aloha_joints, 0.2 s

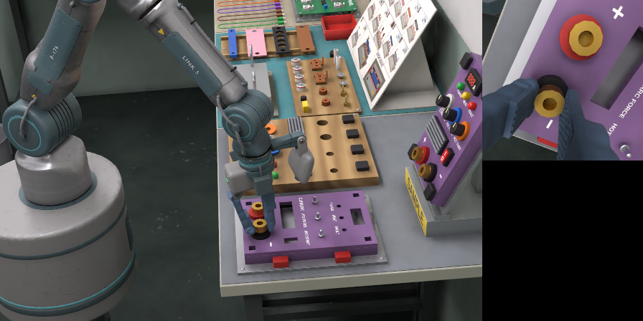R joints 44 25 114 4 37 48, 399 -344 861, 8 -2 -100, 99 -9 8, 25. Torso joints 87. Base. Camera 2 -1546 1827, 24 81 -54, 94 -33 -7
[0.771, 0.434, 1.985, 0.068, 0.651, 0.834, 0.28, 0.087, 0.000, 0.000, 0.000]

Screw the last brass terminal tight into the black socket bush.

[0.763, 0.431, 1.996, 0.011, 0.624, 1.375, 0.18, 0.087, 0.000, 0.000, 0.000]
